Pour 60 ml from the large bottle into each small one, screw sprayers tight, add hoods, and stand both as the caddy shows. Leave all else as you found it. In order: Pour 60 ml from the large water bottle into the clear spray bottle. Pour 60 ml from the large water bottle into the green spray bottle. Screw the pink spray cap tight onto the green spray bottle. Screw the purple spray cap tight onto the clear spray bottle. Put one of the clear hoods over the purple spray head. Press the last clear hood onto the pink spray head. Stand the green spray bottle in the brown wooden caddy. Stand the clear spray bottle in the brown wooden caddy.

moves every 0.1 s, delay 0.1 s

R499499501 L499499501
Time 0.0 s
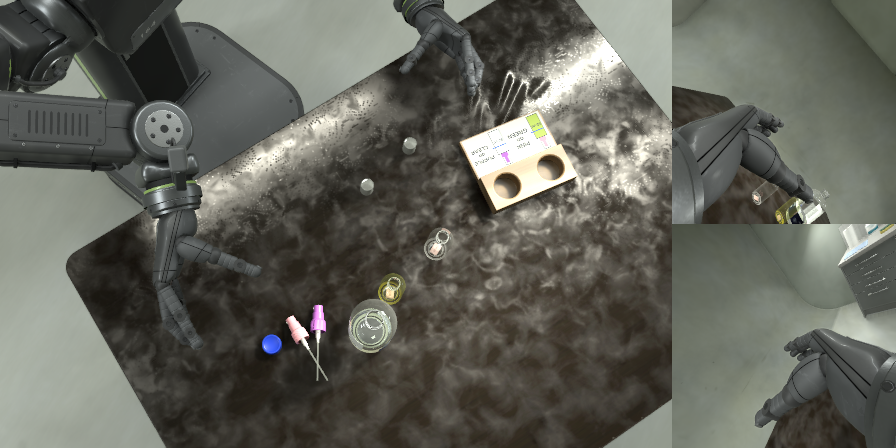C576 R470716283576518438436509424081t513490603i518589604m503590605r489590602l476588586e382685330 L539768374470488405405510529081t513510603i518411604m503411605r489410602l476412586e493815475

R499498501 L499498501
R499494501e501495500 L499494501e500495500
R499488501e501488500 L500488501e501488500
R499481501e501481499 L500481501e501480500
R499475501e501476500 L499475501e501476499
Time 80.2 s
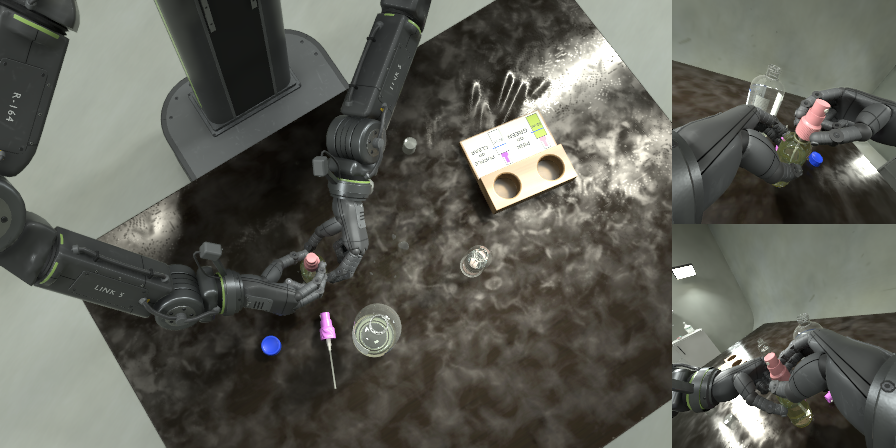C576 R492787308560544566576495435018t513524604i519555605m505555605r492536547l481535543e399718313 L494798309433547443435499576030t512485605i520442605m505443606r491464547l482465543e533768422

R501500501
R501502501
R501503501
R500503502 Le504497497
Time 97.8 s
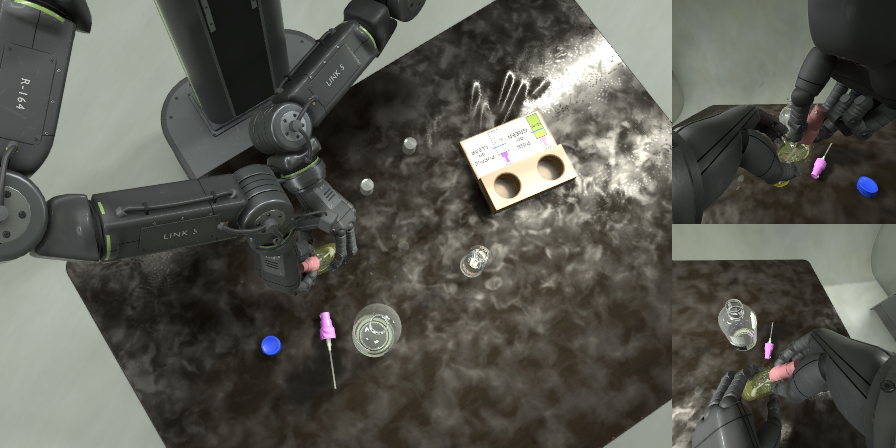C576 R492778306537588529461543418015t508526604i519553606m505554605r492535548l482535543e417698304 L496786310489578438412521542029t511485604i521443606m505443606r491464547l482465543e522766411

R500498502514535513500 L500499502498495499500e495499497
R500498502508519507500t513528488m499485493
Rt517528488i498487495m499484493 L501499501
hold
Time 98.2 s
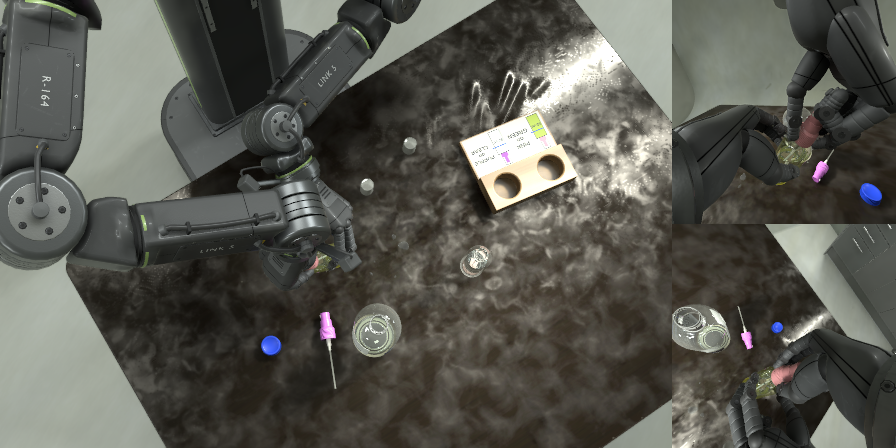C576 R492778307536589529434546441013t504527603i521550605m506555605r491536547l482535543e425695303 L496786311492577437410522538029t509485604i521443605m505443606r491464547l482465543e521766410

Rt519529487i497488495m499484492 Lt508468490
hold
hold
Rt515523491i497490496m499487494
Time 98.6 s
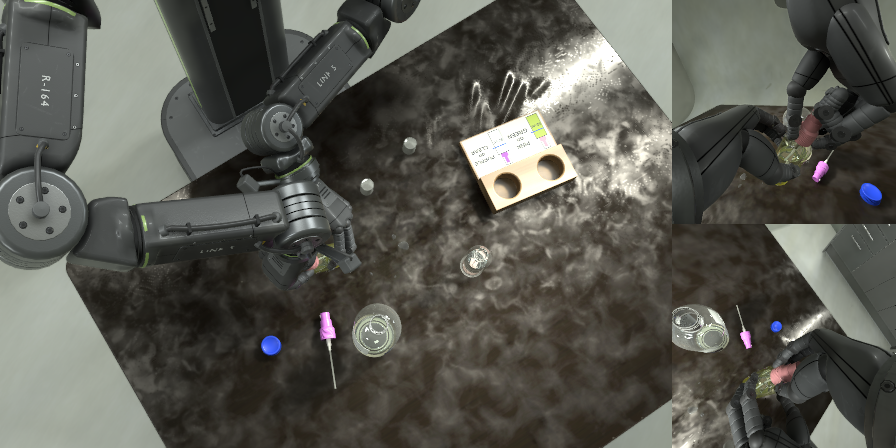C576 R492778307536589529434546440014t505526603i521551605m505554605r491536547l482535543e425695303 L496786311492577437410522538029t510485604i521443606m505443606r491464547l482465543e521766410

Rt506508499i499496499m500496499
Rt499500500i500499500m500501501
Rt500499500i500501500m500502501
Rt501499500m500503500
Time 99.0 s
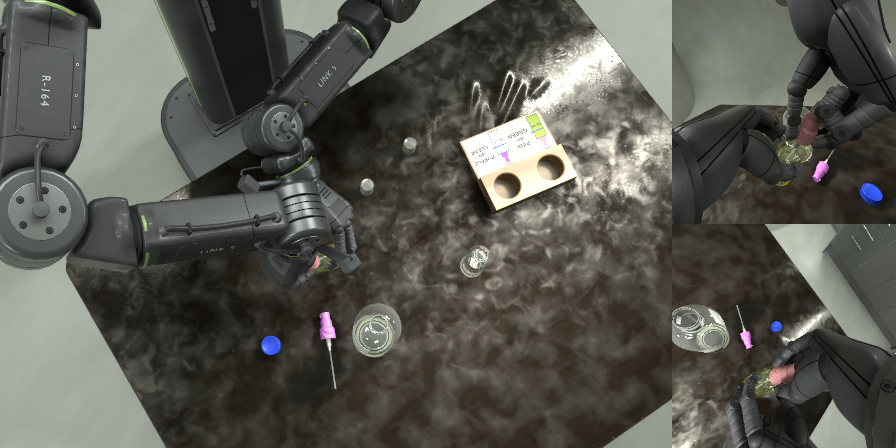C576 R492778307536589529434546441017t503525604i522552605m505555606r491536547l482535543e425695303 L497786311492577437410522538029t512485604i520443606m505444606r491464547l482465543e521766410

Rt501498500i500502500m500503500
Rt502494500i500506500m500506500r500499501l500500501
Rt506490500i499511499m500508499r500498503l501498502
Rt507493501i498509500m500505500r500499505l500499504
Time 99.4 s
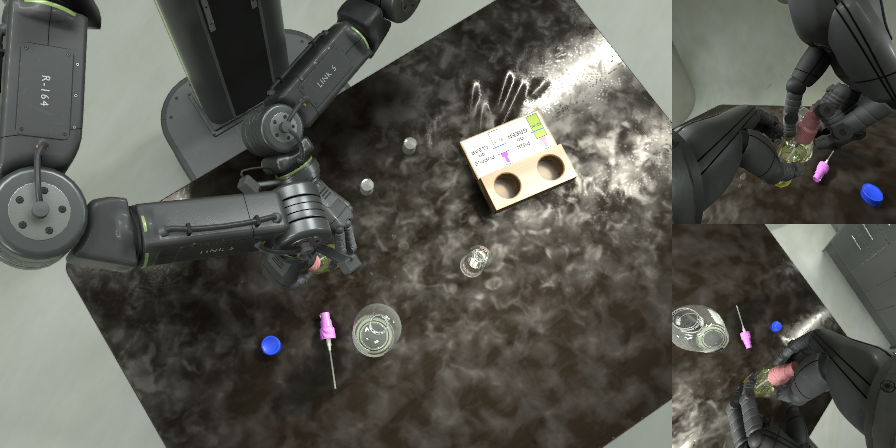C576 R492778307536589530434546441031t507518604i521560605m505563605r491534549l482534544e425695303 L497786311493577437410522538029t513485605i520443606m504444605r491464547l482465543e521766410

Rt506496501m500501500l500499503
Ri499501500m500499500r500500503
Rt502500500l500500503
R500499501499500500500i500499500r500500502
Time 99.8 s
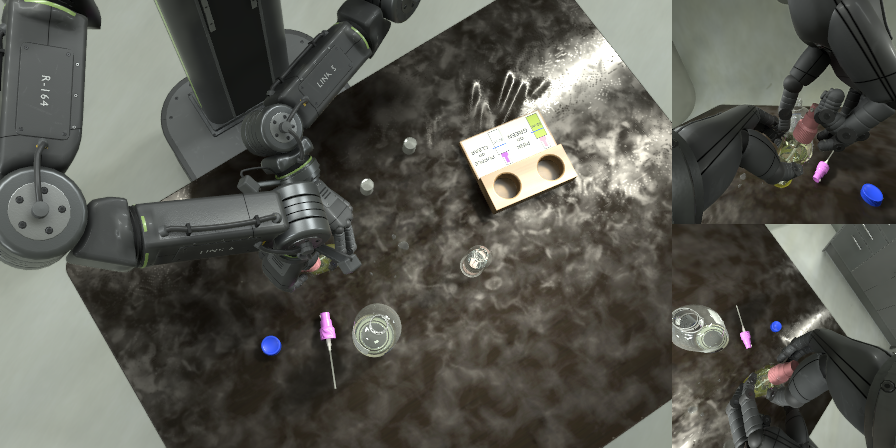C576 R492778307536589530434546441035t512516605i520563605m505562605r491534553l481533548e425695303 L497786311493577437410522538029t513485605i520443606m504444605r491464547l482465543e521766410

R499494499498497499500 Lt503467489i497516494m500514494
R496488498497494498500r500500502l501500501
R493481495495489497500l501500501
R490476494494485496500 L501500501
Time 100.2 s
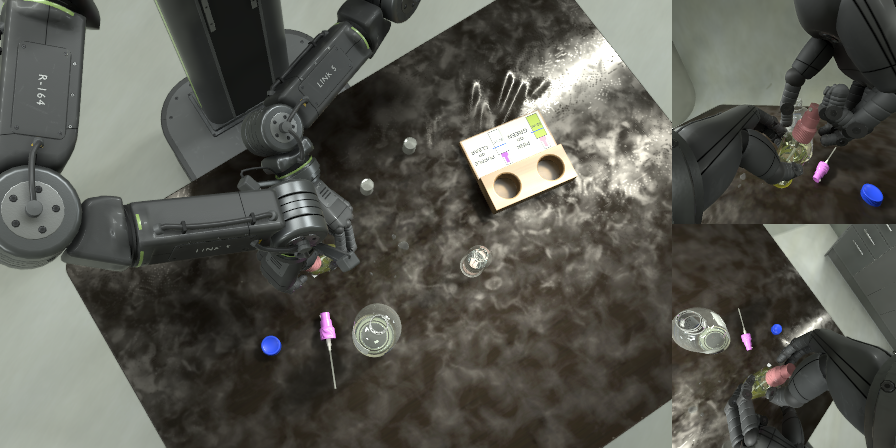C576 R491775306536589529438546436034t512516604i520562605m505562605r491534554l482533549e422693303 L497786311493577437410522538029t513485605i519443605m504444605r491464547l482465543e521766410

R490476492493482495500r500500501 L508504500498500503500e502502506
R491481492492481496500 L518509499496500506500t502467489e509502511
R494489493491479497500 L531516497492501511500
R497496494491479499500 L542522496490501515500
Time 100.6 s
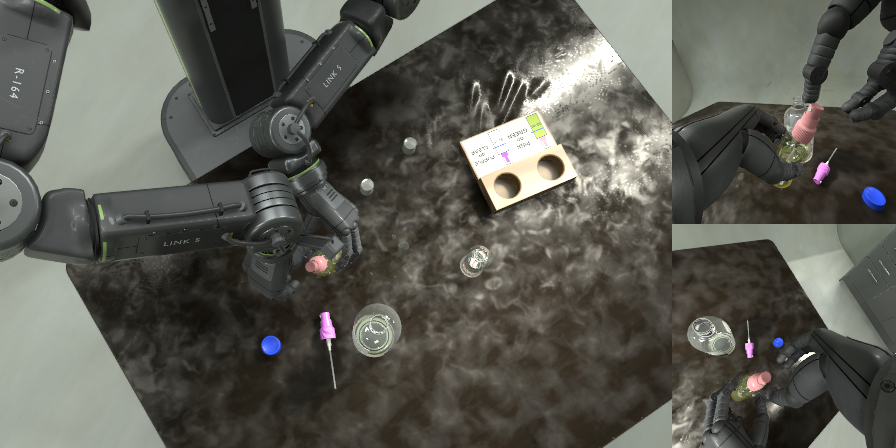C576 R487768302533590528459541419034t512516604i520562605m505562605r491534555l482533550e414690304 L503789309486573433409517537029t513485604i519443605m504444605r491464547l482465543e523766413

R498502494491478500500 L550526494488502518500
R498505494490478500500 L553528494487502520500
R498506494490478500500 L553528494487502519500t501467489i499516495
R498506495490479500500e496501501 L550526494488501518500
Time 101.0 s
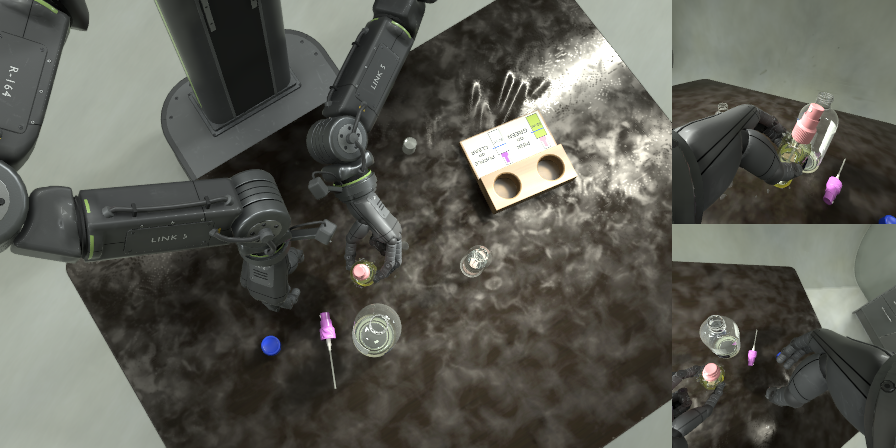C576 R487770300527593526478533408034t512516604i520562605m505562605r491534555l482533550e411690305 L517797307472560425407504538029t512485604i519443605m504444605r491464547l482465543e534766419

R498506495490478500500e496500501 L541522496490501515500
R499506495490478500500 L531517497493501512500
R498506495490478500500e491507502 L519510499496500507500
R498507495490478500500e488511502 L509504500498500503500
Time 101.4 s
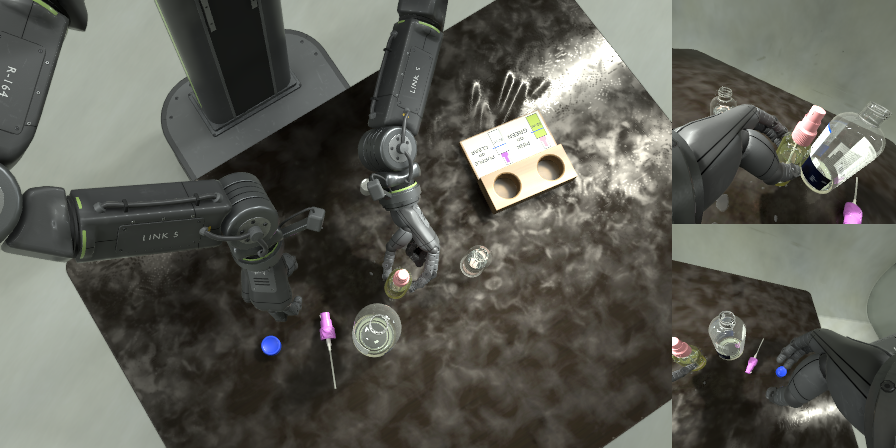C576 R486772298520595522503522402034t512516604i520562605m505562605r491534555l482533550e409690305 L528803305463548420408493539029t510485604i519443605m504444605r491464547l482465543e538766420

R497507495490479500500e488511502
R497506495490479500500e489508504
R497507495490479500500e487510504 Lt505468490m500515494
R498506495490478500500e486511504 Le503499498
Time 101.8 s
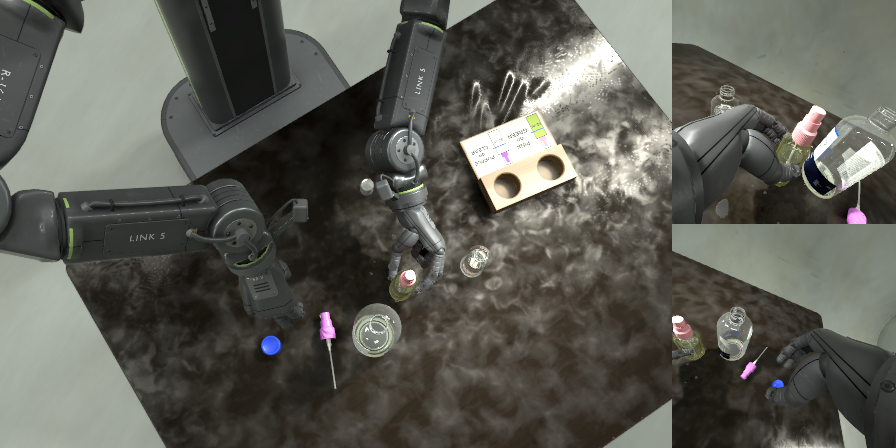C576 R485775295515598515527511404034t512516604i520562605m505562605r491534555l482533550e405694306 L529804304463547420408493539029t510485604i519443605m504444605r491464547l482465543e538765420

R498507495490478500500
R498506495490478500500
R498506495490479500500
R498506496491480500500
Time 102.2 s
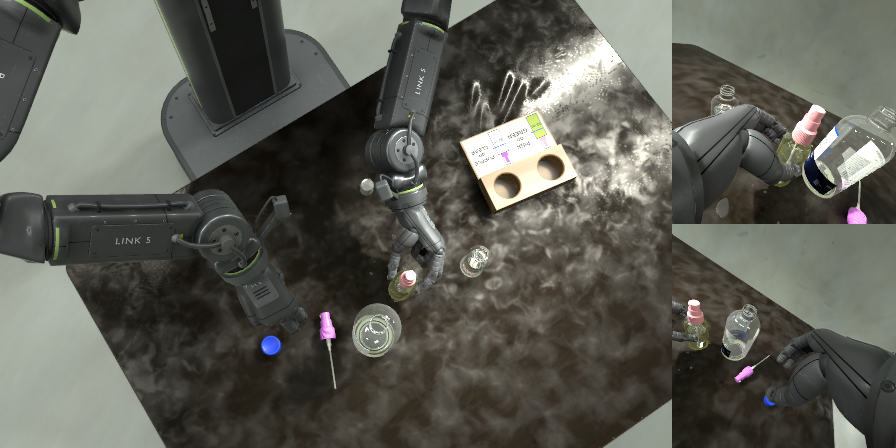C576 R484777293512599508550500414034t512516604i520562605m505562605r491534555l482533550e401696307 L529804304463547420408493539029t511485604i519443605m504444605r491464547l482465543e538765420

R499505497493484500500e490508504
R499503497495488500500
R499501499497493500500
hold
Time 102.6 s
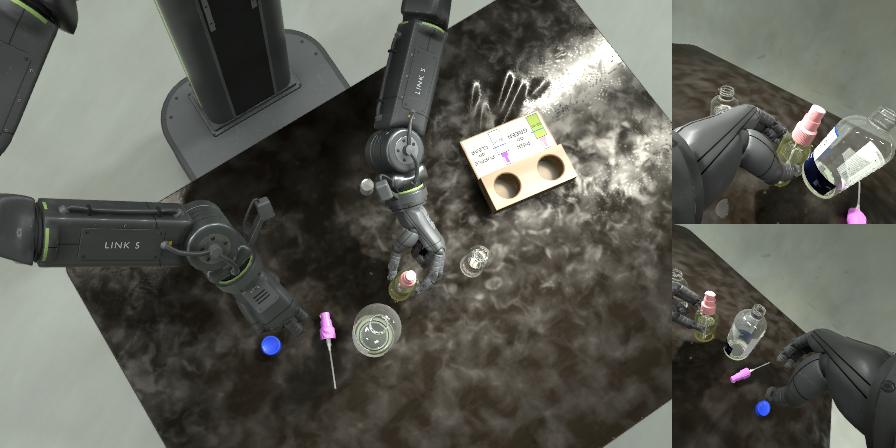C576 R483779291511599503563495423034t512516604i520562605m505562605r491534555l482533550e398698309 L529804304463547420408493539029t511485604i519443605m504444605r491464547l482465543e538765420

R500500501499499499500
hold
hold
hold
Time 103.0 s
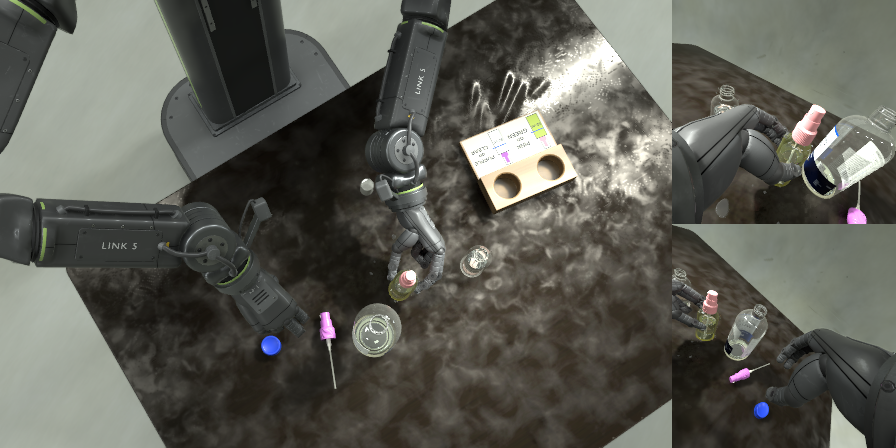C576 R483779291512599502564494424034t512516604i520562605m505562605r491534555l482533550e398699309 L529804304463547420408493539029t511485604i519443605m504444605r491464547l482465543e538765420

hold
hold
L500499501
hold
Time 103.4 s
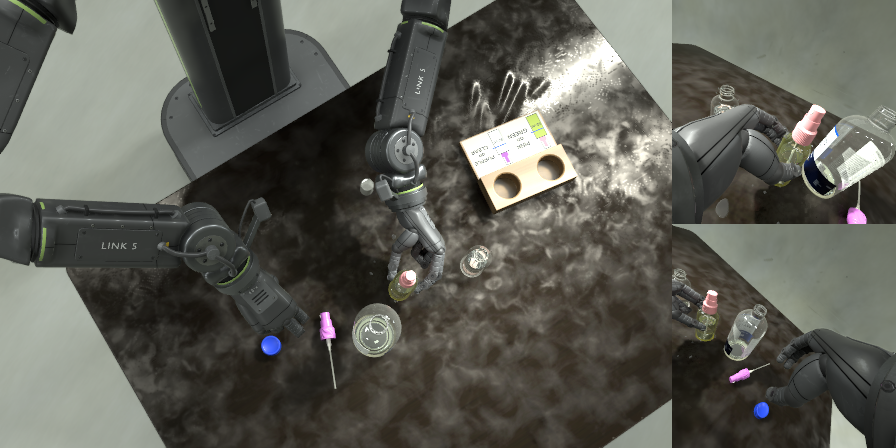C576 R483779291512599502564494423034t512516604i520562605m505562605r491534555l482533550e398699309 L529804304463547420408493539029t511485604i519443605m504444605r491464547l482465543e538765420

hold
R502502502498497501500 L499502501499500497500
R503505502496494502500 L499506501499500495500
R505508502493491502500 L499508502500500495500
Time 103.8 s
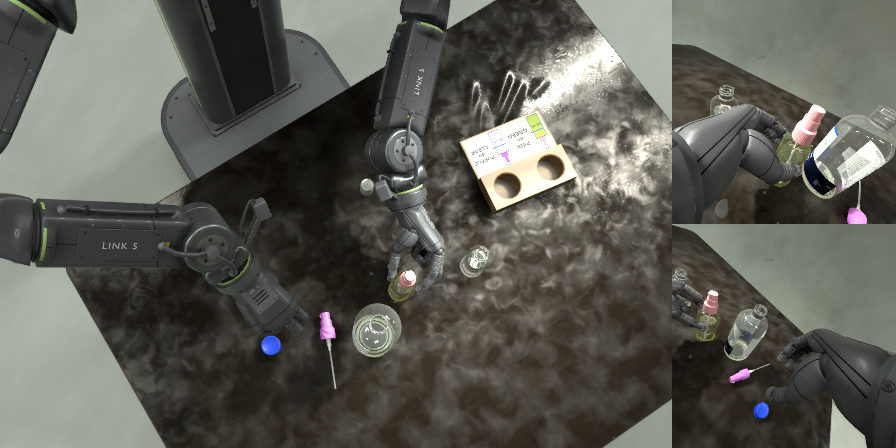C576 R484780291511599500567493426034t512516604i520562605m505562605r491534555l482533550e398699309 L529805304464548420408497539029t511485604i519443605m504444605r491464547l482465543e537765420

R506510502492489503500 L499508502500500497500
R507511502491488503500 L500507502
R507512502491488503500 L500505501
R506511502492488502500 L501503501
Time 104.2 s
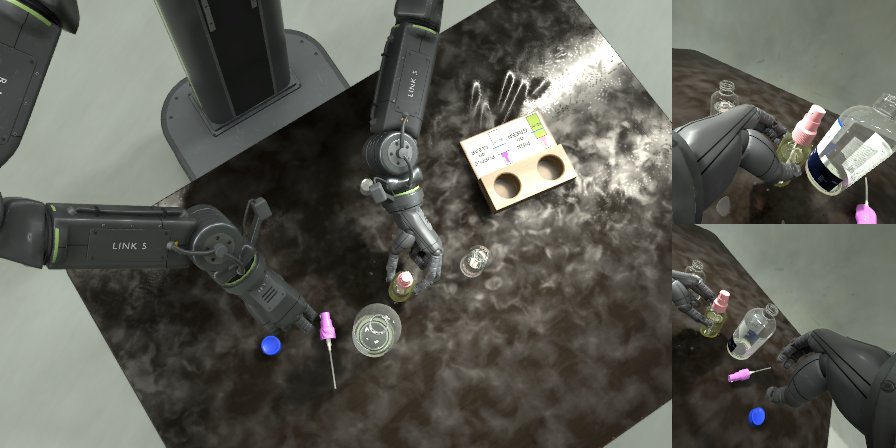C576 R486784291508599491577489437034t512516604i520562605m505562605r491534555l482533550e401701308 L529808304465549420408498539029t511485604i519443605m504444605r491464547l482465543e535765419

R505510502493490502500 L500502501
R503506502495493502500
hold
hold
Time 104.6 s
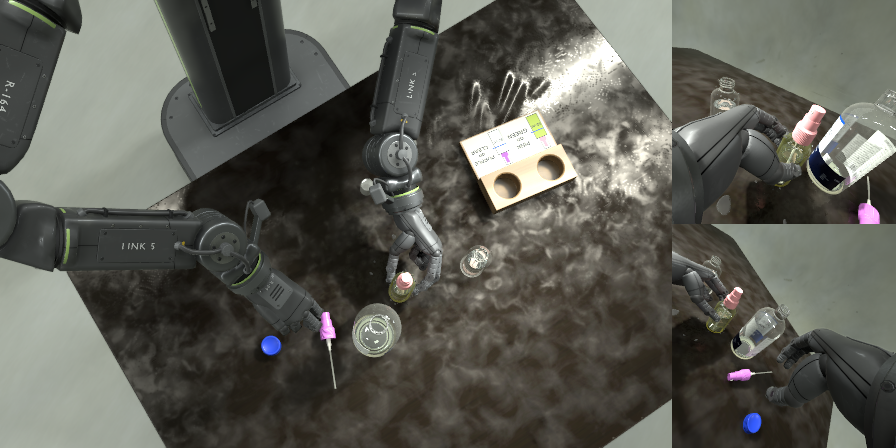C576 R487786291507599487581487443034t512516604i520562605m505562605r491534555l482533550e403703308 L529808304465549420408498539029t511485604i519443605m504444605r491464547l482465543e535766419

hold
R502502501498497500500t500502500i500499500m500499500 Lt503475494i499512497m500512496
R503505501496494501500t501506500i500497500m500497500 Lt501491499i500504499m500504499
R505509501493490502500t500502500i500499500m500499500 Lt500501500i500499500m500499500
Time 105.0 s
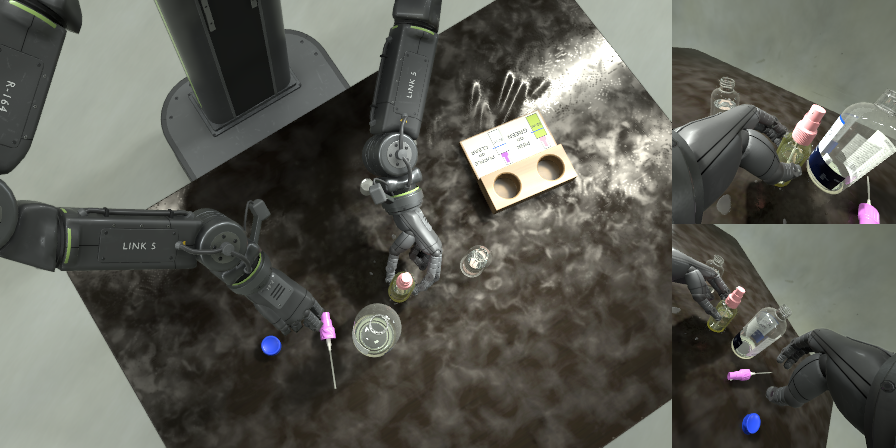C576 R487787291507599485583486446032t512517604i520561605m505561605r491534555l482533550e403703307 L529808304465549420408498539030t511486605i520443605m504443606r491464547l482465543e535766419

R507512502491488503500t501507499i500497499m500497499 Lt500501500m500499500
R508515502489485503500t500498500i500501500m500501500 Lt500501500i499498500m500498500
R508517503488484504500e514508497 L501499502t500501500i500498500m500498500
R508517502488483504500 L503497507t500503499i500494499m500493499r500501501l500500501
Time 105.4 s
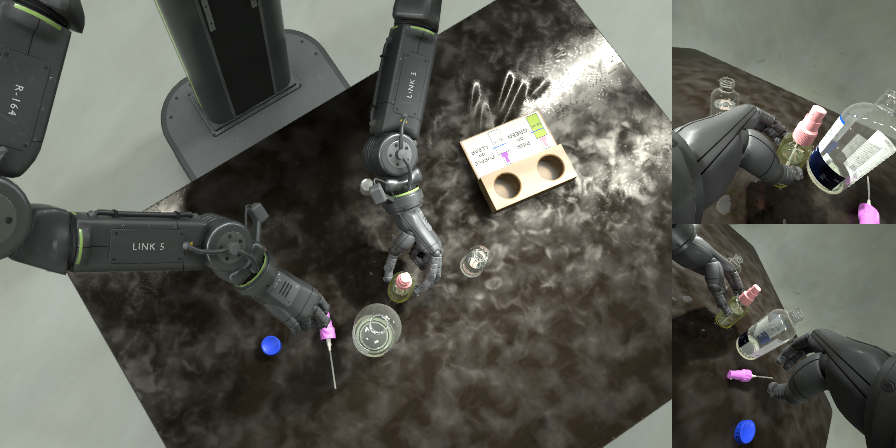C576 R490793291506596473592484464030t513518604i520561605m505561605r491534555l482533550e406707307 L529808305465549420408498539036t511489605i519440606m504440606r491464547l482465543e535766419

R509517502488482504500 L506494514t501507499i500489500m500488499l501502502
R509517502488482504500 L511488525t501511500i500485500m500484500r500502505l500502504
R508517503488483504500 L516484536t501508500m501488500r500501503l500501503e524497535
R508517503487483504500 L523485547499500500500t501504500r500501503l500500502e528494546
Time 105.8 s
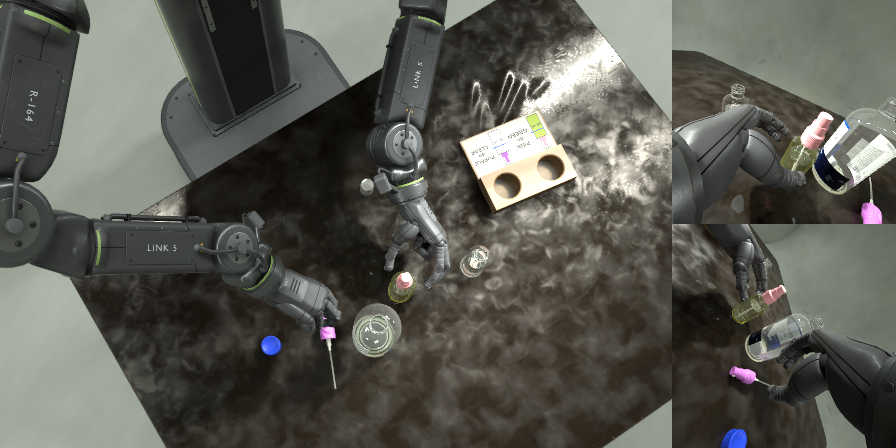C576 R493798291508593463597485483031t513518604i520561605m505561605r491534555l482533550e411710307 L532805311465549420408498539060t512498604i519426606m505426606r492466550l482467546e539766427

R508517502487483504500 L529487553497500500500r500500504l500500501e528491552
R508517502488483504500 L534490554l500500501e525488553
R507516501489485503500 L538492548496500501500r500500504l500500501e521486548
R506513501491488503500 L544495531496501501500r500500502l501500501e513490532
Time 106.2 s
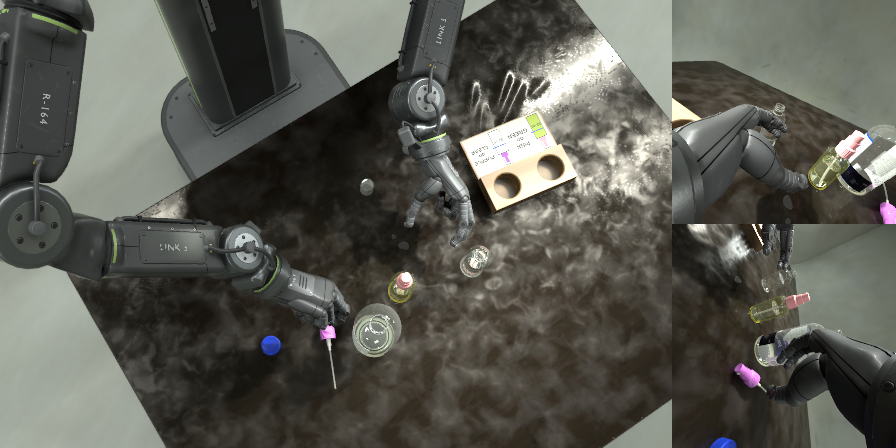C576 R496804291512587452599489506031t513517604i520561605m505561605r491534555l482533550e414714307 L544801329465546418408499539062t513499604i519424605m505424605r492466555l482467547e549762444

R504509501494491502500 L549498511496501501500l501500501e509494512
R502505501496494501500 L549504491497500500500l500500501e501501491
L543509480497500500500l500500501
L528508482l500500502
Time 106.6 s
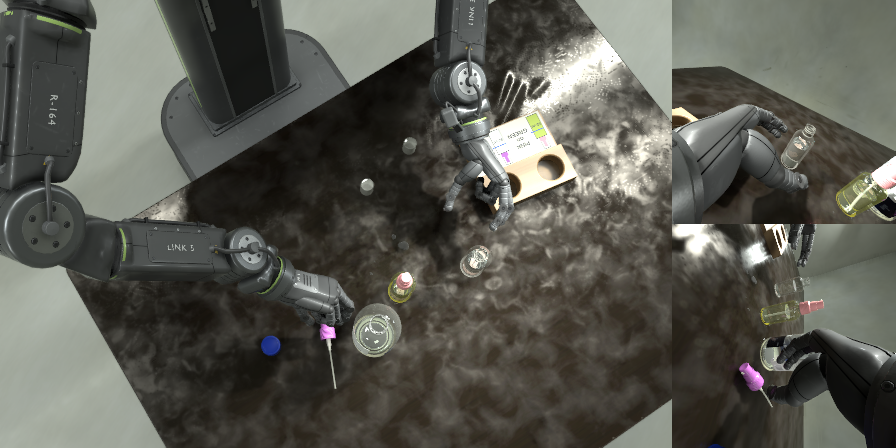C576 R497806291515584449599491513031t513517604i520561605m505561605r491534555l482533550e416716307 L560803327464543417408500540062t513499604i519424605m505424605r492466555l482467549e550762444

R499500500500500500500 L514504490
R499499501
hold
hold
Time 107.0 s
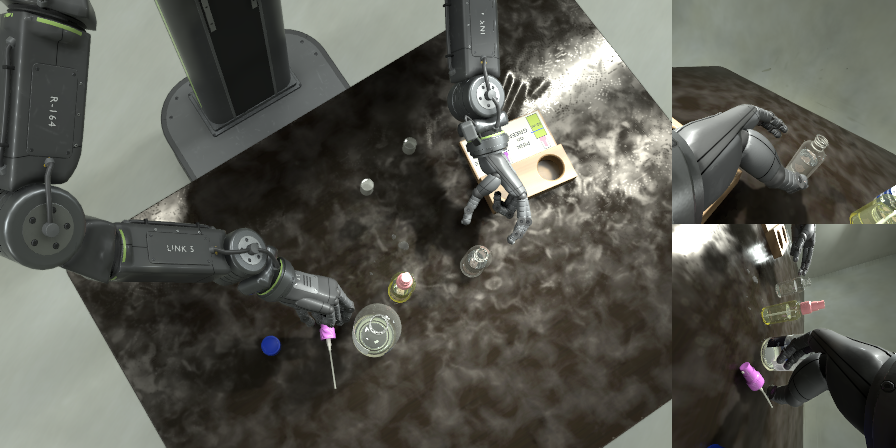C576 R497806291514585449599491513031t513517604i520561605m505561605r491534555l482533550e416716307 L562803325464542417408500540062t513499604i519424605m505424605r492466555l482467550e550762441

hold
hold
L499500500
R499499500
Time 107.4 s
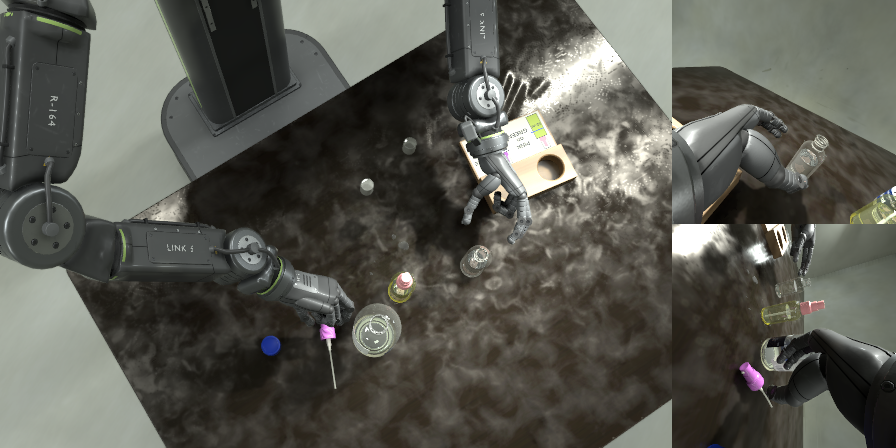C576 R497806291514585449599491513031t513517604i520561605m505561605r491534555l482533550e416716307 L562803325464543417408500539062t513499604i519424605m505424605r492466555l482467550e550762441

hold
hold
hold
R500505499 L497503494
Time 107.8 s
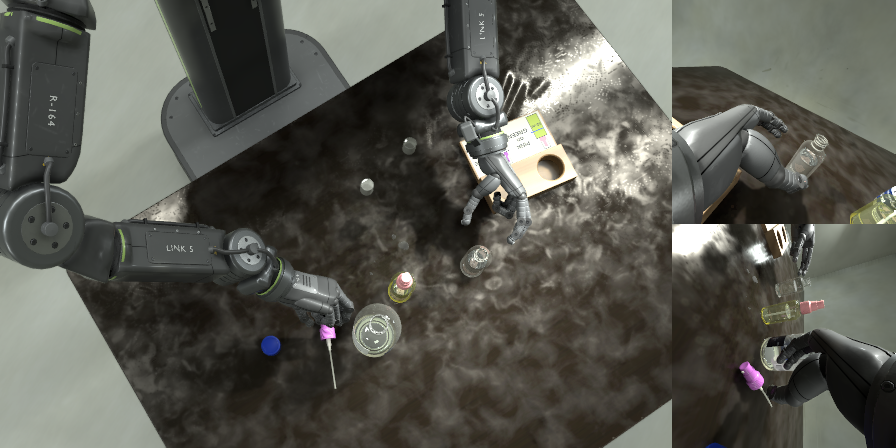C576 R496806290514585449599491513031t513517604i520561605m505561605r491534555l482533550e415716307 L562803325464543417408500539062t513499604i519424605m505424605r492466555l482467550e549762441

R500510498500501500500 L495507488
R501517496500502500500 L492510481
R501520495 L491511478
R501520495 L491510479
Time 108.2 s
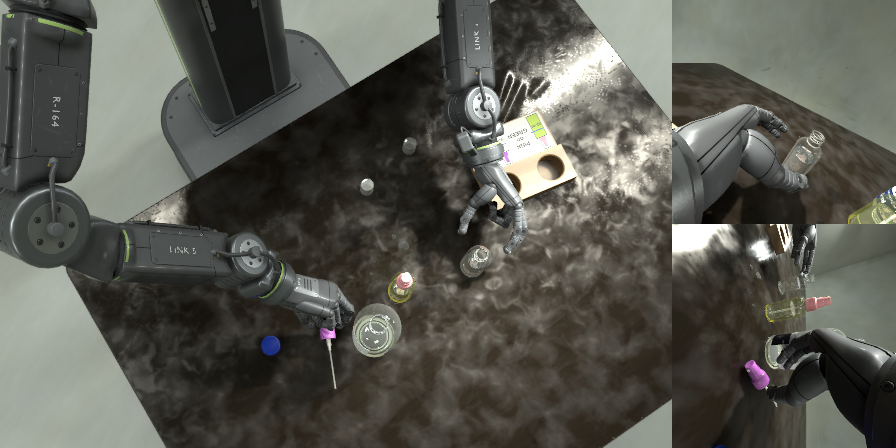C576 R497811289514585449599491512031t513517604i520561605m505561605r491534555l482533550e417720309 L560806320464542417408500540062t513499604i519424605m505424605r492466555l482467550e545764435

R501517496 L492508483
R501514497 L495504490
R500511498
R500509499
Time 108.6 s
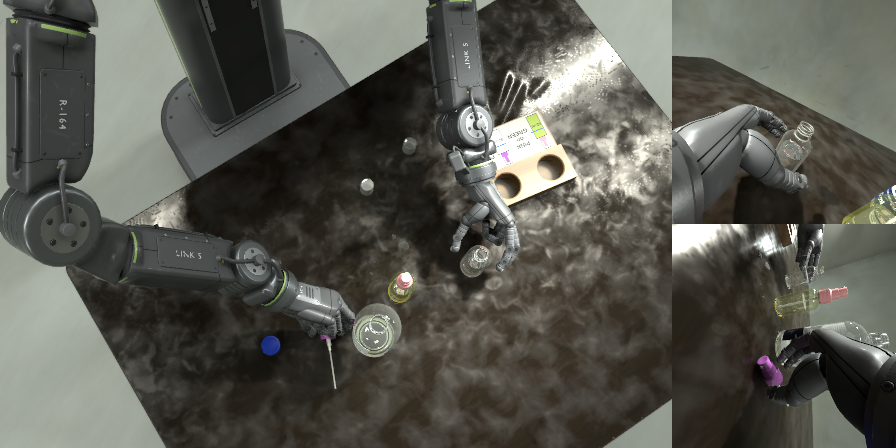C576 R497817287513585449599491511031t513517604i520561605m505561605r491534555l482533550e418725311 L558808315464543417408500539062t513499604i519424605m505424605r492466555l482467550e541766430

R501506499
hold
R500501500
hold
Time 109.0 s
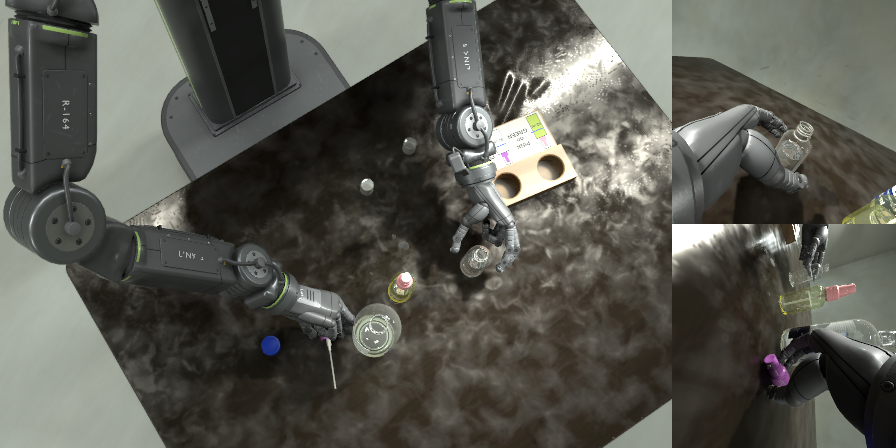C576 R497818287513585449599491511031t513517604i520561605m505561605r491534555l482533550e418727311 L558808315464543417408500539062t513499604i519424605m505424605r492466555l482467550e541766430

hold
Rt500503500i500497500m500498500 Lt500496500i501502500m500503500
Rt500505500i500495500m500495500 Lt500493500i501505500m500505500
Lm500505500
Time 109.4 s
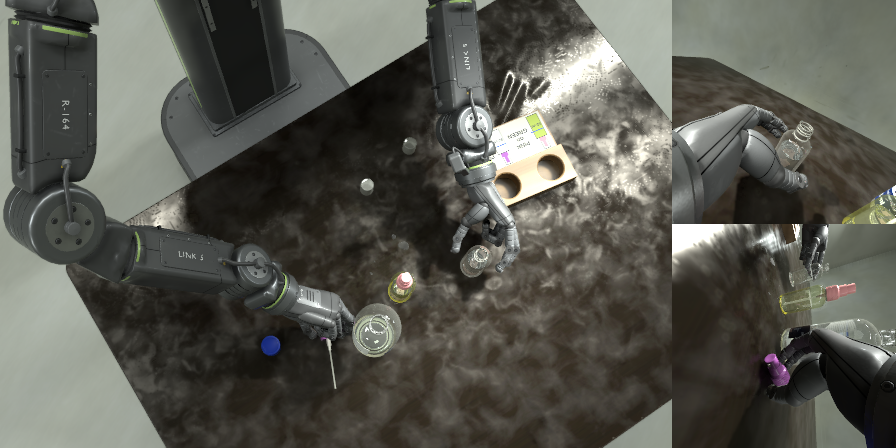C576 R497818287513585448599491511027t513520604i520559605m505560605r491534555l482533550e418727311 L558808315464543417408500539057t513496604i520426605m505426605r492466555l482467550e541766430

Rt500504500i500495500m500495500 Lt500494500i500505500m500505500
Rt500504500i500495500m500495500 Lt500495500i500505500m500505500
Rt500499500i500495500m500495500 Lt500495500i500505500m500505500
Rt500503499i500499499m500499499 Lt500495500i500505500m500505500
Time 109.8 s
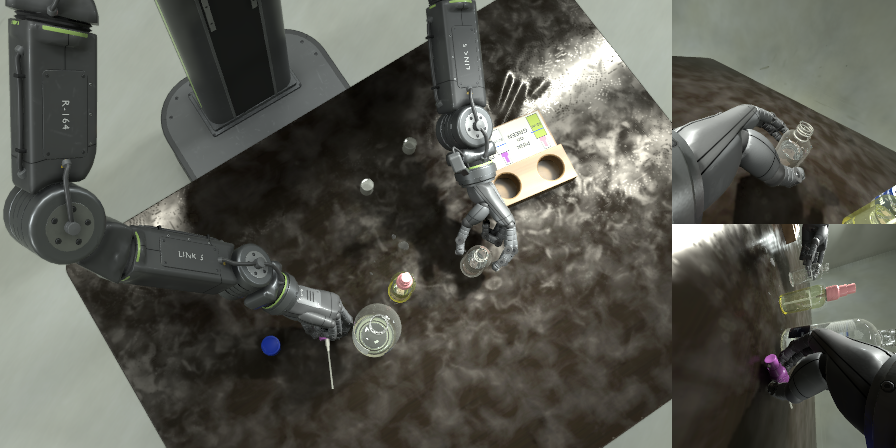C576 R497818287514585448599491511021t512521605i520554606m505554606r491534555l482533550e418727311 L558808315464543417408500539043t513488604i520433605m505433605r492466555l482467550e541766430

Rt501510497i499497498m500497498r500500499l500500499 Lt500496500i500505500m500505500
Rt502518495i499496498m500496497r500500497l500500498 Lt500496500i500505500m500505500
Rt502517495i499494498m499494497 Lt500496500i500505500m500505500
Rt501515496i499493499m499493498l501500498 Li500505500m500505500
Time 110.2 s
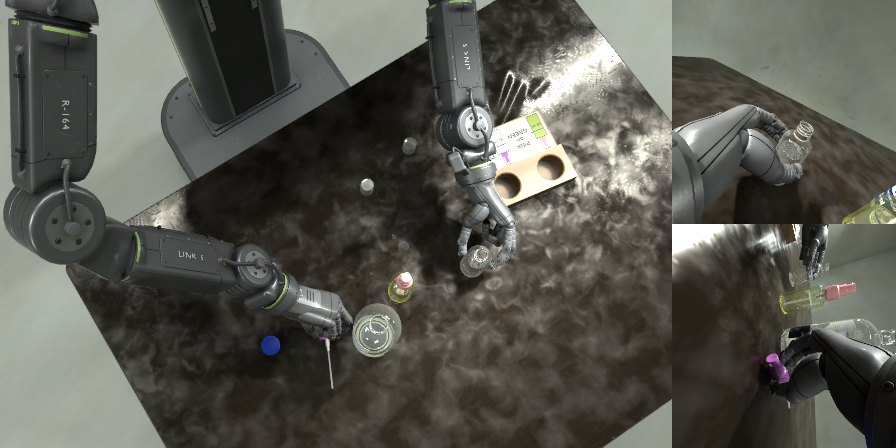C576 R497818287513585448599491511019t513524604i520555605m505555605r491534553l482533548e418727311 L558808315464543417408500539035t513485604i520437605m505437605r492466555l482467550e541766430

Ri499492498r500500498l501501498 Lt500498500i499502500m500501500
Rr500500498 Lt500491499i499504499m500503499r500500499l500500499
Rr500500498l500500498 Lt501484497i499506498m500506497r500500497l501500498
Lt501483496i499507498m500507497
